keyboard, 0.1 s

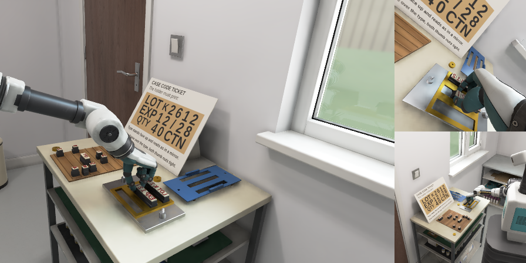R -125 418 680, 0 100 0, 75 0 67, 5, tips 16 33 124, 16 60 125, 7 45 63, -10 43 56, -22 42 51. Base. Camera 458, 4 33 94, 99 -11 0

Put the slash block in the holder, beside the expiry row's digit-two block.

> x5 thumb -2 -7 2 index -2 7 2
